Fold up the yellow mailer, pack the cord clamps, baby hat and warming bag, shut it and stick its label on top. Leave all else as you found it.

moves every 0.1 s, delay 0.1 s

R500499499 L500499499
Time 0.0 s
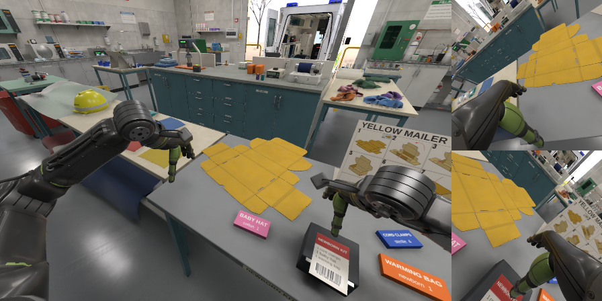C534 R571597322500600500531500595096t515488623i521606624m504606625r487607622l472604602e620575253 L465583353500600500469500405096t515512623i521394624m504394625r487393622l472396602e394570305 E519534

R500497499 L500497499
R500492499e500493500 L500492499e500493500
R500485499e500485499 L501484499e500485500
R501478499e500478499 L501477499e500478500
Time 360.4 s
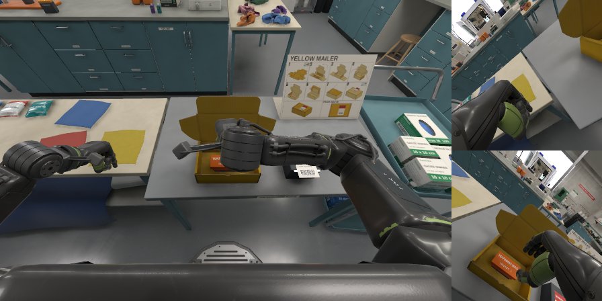C553 R500597327499598518489482598040t515519624i521574625m504574625r487575622l473577609e576582309 L406621324501600501501501400000t521456580i517452624m506457574r490460566l478462560e376582232 E500554

hold
hold
hold
hold
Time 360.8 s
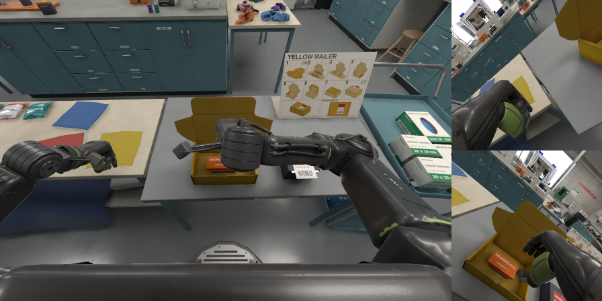C554 R498598326498599517490483598040t515519624i521574625m504574625r487575622l473577609e571582307 L404621323500600500500500400000t521456580i517452624m506457574r490460566l478462560e372582229 E500554

hold
hold
hold
hold
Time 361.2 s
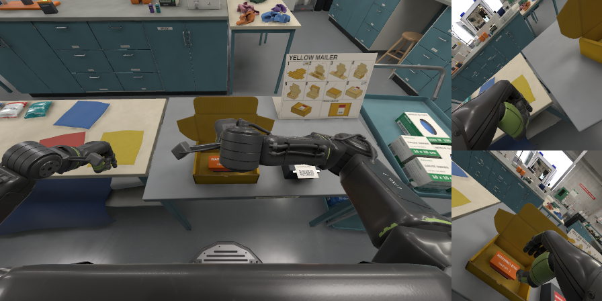C554 R499598326499598517490483598040t515519624i521574625m504574625r487575622l473577609e572582307 L405621324500600500501500400000t521456580i517452624m506457574r490460566l478462560e374582230 E500554

R502480512503498501500
R502461524506497501500
R504454531508496501500
R505459534508496501500
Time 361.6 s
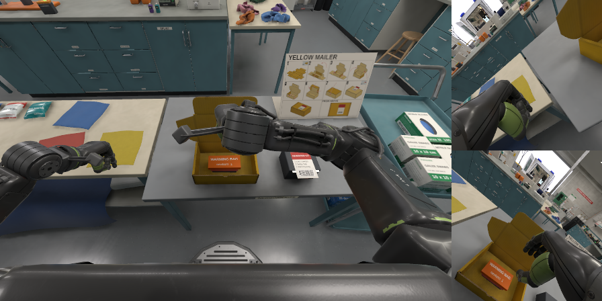C554 R499585335497597524486476596040t515519624i521574625m504574625r487575622l473577609e574575310 L404621324500600500501500400000t521456580i517452624m506457574r490460566l478462560e374582230 E500554

R505467539506496502500e512480503
R503477543505496502500t500501500r500499500l500499500e510483502
R502489541504497501500m500499500
R501500533r500497500l500497500
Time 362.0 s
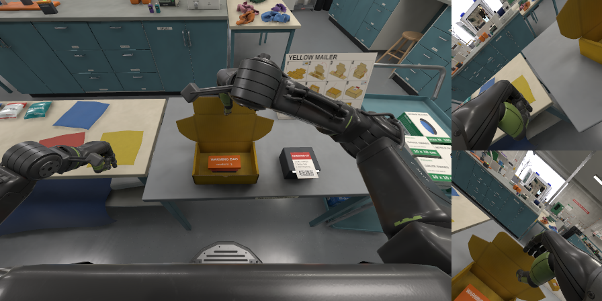C554 R500575353494595530481469593040t515519624i521574625m504574625r487574622l473577609e578568311 L404621324500600500501500400000t521456580i517452624m506457574r490460566l478462560e373582230 E500554

R500509521t500506499i500496499m500498499
R500516511501500501500t500505500i500495500m500496500r500496500l499497500
R500519506t500505499i500497500m500498500l499497500
R500519504t500501500i500499500m500497500
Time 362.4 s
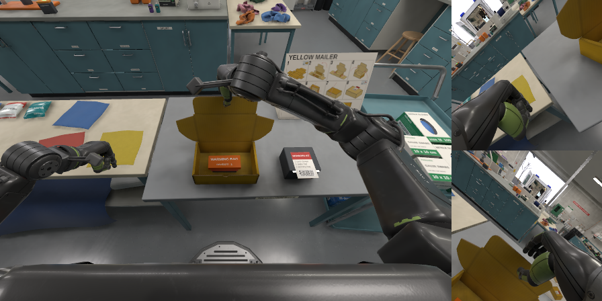C554 R500581360493595531481468593031t515525624i521570625m504571625r487570622l472573609e578571309 L404621323500600500501500400000t521456580i517452624m506457574r490460566l478462560e373582230 E500554

R500511502t500505499i500497499
Rt500498500i500501500m499500500
R501499499t500505499i500497500m500499500
Rt500501501i500498501m500496500r500497500l500496500
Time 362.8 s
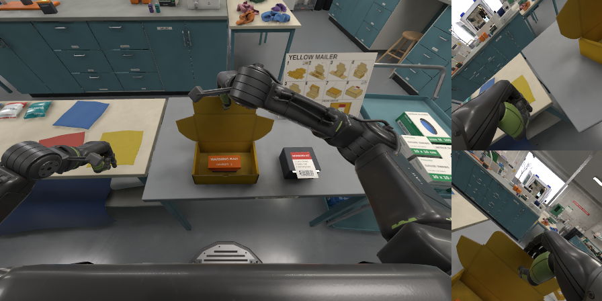C554 R500584361493595531481468593028t515526623i521569625m504570625r487570622l472572609e578573309 L404621323500600500501500400000t521456580i517452624m506457574r490460566l478462560e373582230 E500554

Rt500498501i500501500m501500500
Rt500504500i500498500m500498500
Rt500499500i500499500m500501500
Rt500507498i500495499m500497499
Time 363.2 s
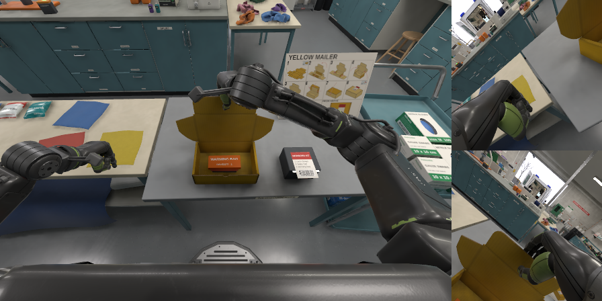C554 R500584361493595531481468593023t515529624i521566625m504567625r487567622l472568609e578573309 L404621324500600500501500400000t521456580i517452624m506457574r490460566l478462560e373582230 E500554

Rt501514496i500492498m500495499
Rt500502501i500497501m500496501r500496500l500496500
Ri500499501m500497501
Rt500496501i500501500m499500500
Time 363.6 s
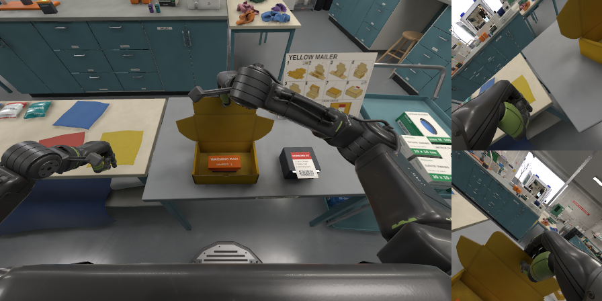C554 R500584361493595531481468593014t515533624i521562625m504563625r487564622l472565609e578573309 L404621324500600500501500400000t521456580i517452624m506457574r490460566l478462560e373582230 E500554

Rt501509497i500495498m500497498
Rt500503500i500496500m500495500r500496500l500496500
Rt500501500i500499500m500499500
Rt500506498i500497499m500499499
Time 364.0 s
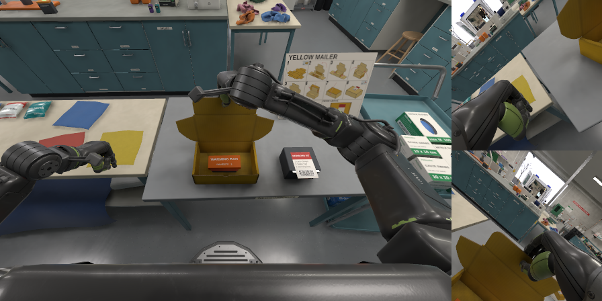C554 R500584361493595531481468593007t516537623i521559625m504560625r487560622l472562609e578573309 L404621324500600500501500400000t521456580i517452624m506457574r490460566l478462560e373582230 E500554

Rt501516494i500492497m500496498
Rt501516494i500491497
Rt501512496r500496500l500497500
Rt501510496i499491497
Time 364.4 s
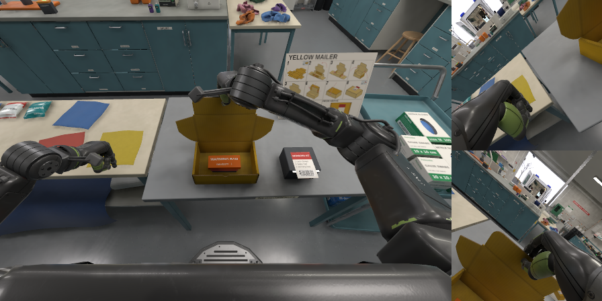C554 R500584361493595531481468593000t516543621i521558624m504556623r487558622l472560609e578573309 L404621324500600500501500400000t521456580i517452624m506457574r490460566l478462560e373582230 E500554

Ri499490497m500498500l500497500
Rt501510496i499489497r500498500l500498500
Ri499489496m500497499l500498500
Rt501512496i499489496r500498500l500498500
Rt501512495i500489496
hold
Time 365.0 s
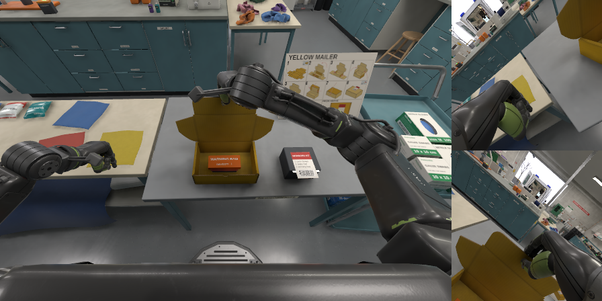C554 R500584361493595531481468593000t516543622i521557625m504555623r487553622l472555609e578573309 L404621324500600500501500400000t521456580i517452624m506457574r490460566l478462560e373582230 E500554

R502500498501499500500t501513495i500488496m501497500l500499500
R502502493508500502500m501497499
R501504486515500503500
R501506482518500504500t500513495i499486495m500496499r500498499l500499500
R501508481518499504500
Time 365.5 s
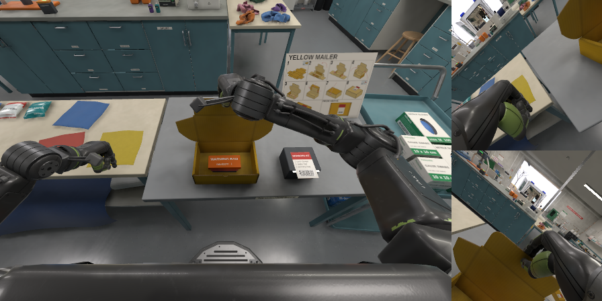C554 R500585358491589545482454587000t516544622i522557625m505555624r487553622l472555609e582578305 L404621324500600500501500400000t521456580i517452624m506457574r490460566l478462560e373582230 E500554

R501509482518499504500m500495498r501496498l501498499e510519486
R500511483518500504500e509519486
R500513484518500504500r500498499
R500515485517500504500
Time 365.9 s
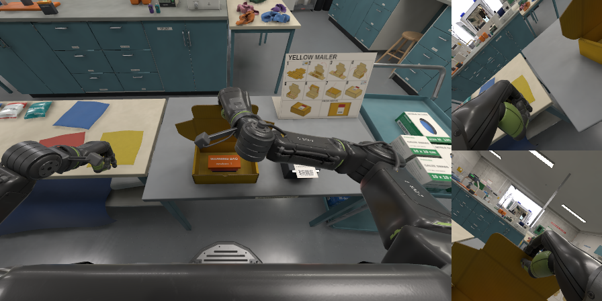C553 R500586352486572568485431571000t516544622i522557626m504555624r488553622l472555609e586586300 L404621324500600500501500400000t521456580i517452624m506457574r490460566l478462560e373582230 E500554

R500520486515500504500
R500526488513500504500
R500531491511500503500t501513494i498488495m500496498r501497499l500498500
R500531495509500502500e502515486
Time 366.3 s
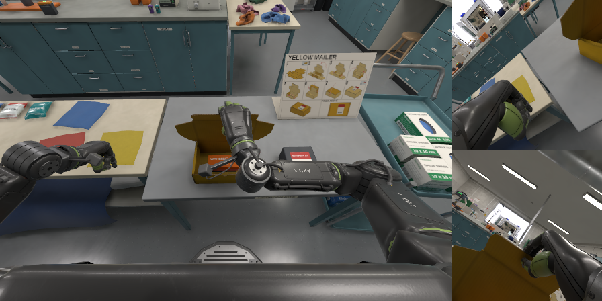C553 R500591347483554583489416552000t516544622i522557626m504556624r487554622l473554609e587595293 L404621324500600500501500400000t521456580i517452624m506457574r490460566l478462560e373582231 E500554

R500528500508500502500e500511490
R500527503507500502500t502513494i500492497m500497499e499510491
R500525505505500502500t502512495i500495498r500497499e498508494
R500522507504499502500t501509497i500497499m500497500r500497499
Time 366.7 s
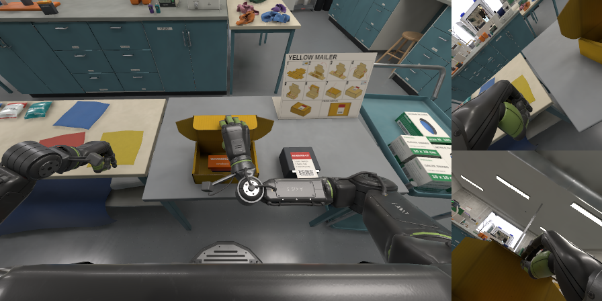C553 R500600346482541589491409540002t515540623i521556625m504557624r487556622l472553609e587599289 L404621324500600500501500400000t521456580i517452624m506457574r490460566l478462560e373582230 E500554

R501523510502499501500t501504499i499499500m500498500r500498499
R501522512502499501500t500501499i500501500m500499499r501498499l500502500
R500520512502499502500t500501499i500501500m501498499r501498499l500503500
R500517511503499502500m501497498
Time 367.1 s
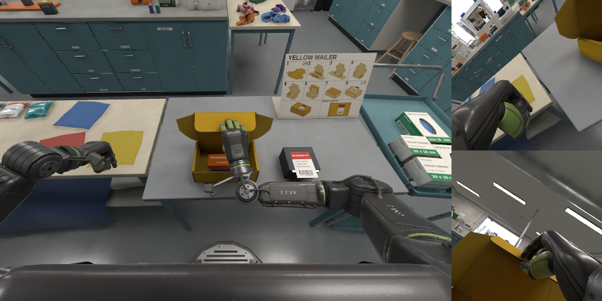C553 R500606351481533592492406532011t515535625i521558625m503563626r487562624l472554609e586601289 L404621324500600500501500400000t521456580i517452624m506457574r490460566l478462560e373582230 E500554

R500514509502500502500
R501510508502500502500r500496498
R501507506m500498499r500495498
R501505503501500501500t500493500i500506500m499504500r500506499l500508500
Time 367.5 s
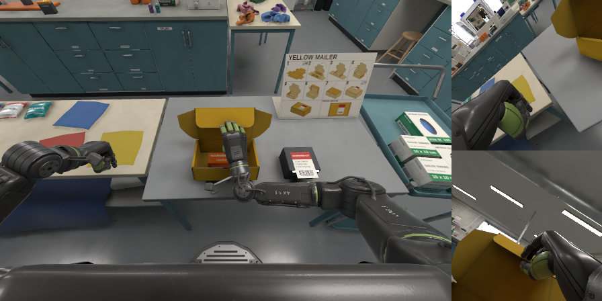C554 R500611354480529594494404528007t515538623i521558625m504560625r487561623l472556609e584602288 L404621324500600500501500400000t521456580i517452624m506457574r490460566l478462560e373582230 E500554

R502496491497500500500t500491500i500507500m499507500r500508499l499511500
R503487479493500499500t500492501i500506500m500507501r501505498l499510500
R504481472492500499500t500492501i500507500m500508500r501506499l500509500e513496497
R504480471494500499500t500493501i500506500m500507500l501507500
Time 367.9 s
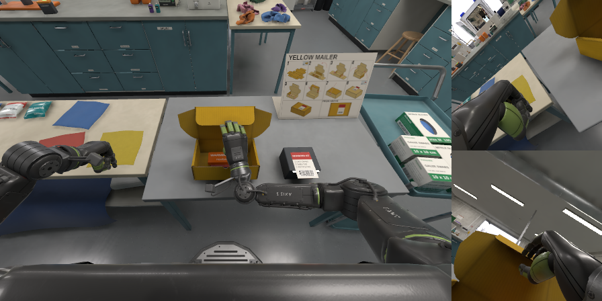C554 R500608349480534592493406534023t515529624i521565625m504569625r487567621l472567609e587602287 L404621324500600500501500400000t521456580i517452624m506457574r490460566l478462560e373582230 E500554

R504479472495500499500m500506499
R505480472496500499500t500496500i500503500m500504500r500503500l500503500
R505479472497500499500m500499500
R505480474497500499500m500497501e503499498
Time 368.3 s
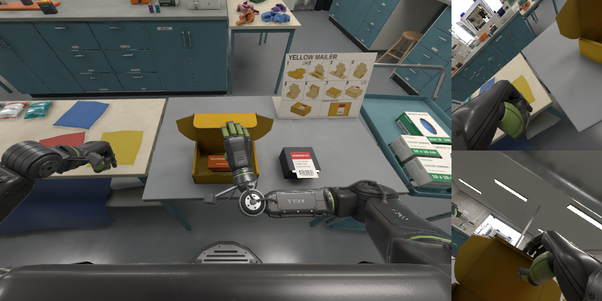C554 R502600337481541589491409541036t515523624i521571625m504576625r488572621l473574609e590602284 L404621324500600500501500400000t521456580i517452624m506457574r490460566l478462560e373582230 E500554

R504487483m500496500
Rm500498500r500499500
hold
hold
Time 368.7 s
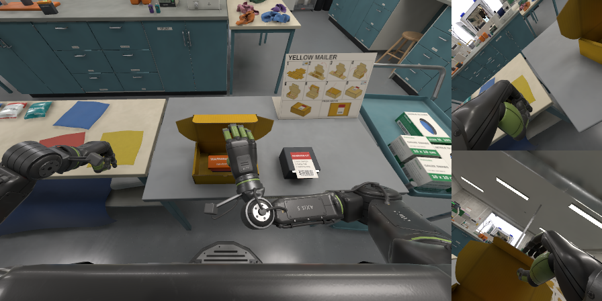C554 R503596332482544588491410543035t515522624i521572625m504572625r488573621l472574609e590601284 L404621324500600500501500400000t521456580i517452624m506457574r490460566l478462560e373582230 E500554

hold
hold
R500499498
hold
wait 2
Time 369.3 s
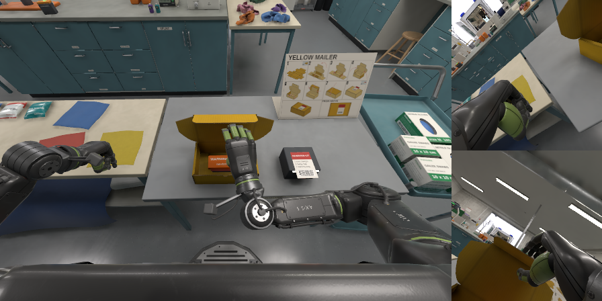C554 R502596331482544588491410543035t515522624i521572625m504572625r488572621l472574609e590602284 L404621324500600500501500400000t521456580i517452624m506457574r490460566l478462560e373582230 E500554

Lt500500502i500497501
Lt499502517i499483504m500499511r500501505l500500501
Lt497519538i500463504m499491531r499499524l501503514
Lt495542540i502453500m498463547r497473549l499489539
Lt496551523i504466497m498441536r497445548l495456546
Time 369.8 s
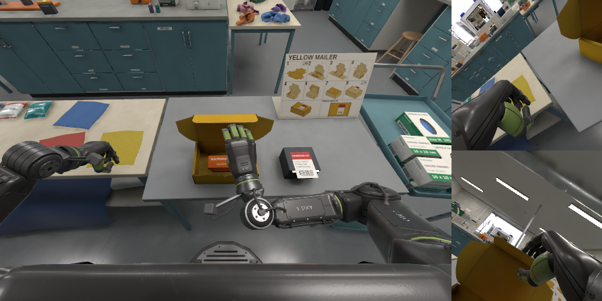C554 R502596331481544588491410543035t515522624i521572625m504572625r488572621l472574609e590602284 L404621324500600500501500400028t518474618i517416629m505446609r489457596l478464579e373582230 E500554

Li504478496m499449517r498438526l494434525
Lr500464505l496451503
Lt499507499m500491500r501485498l499476493
Lm500497499r500493499l500492496
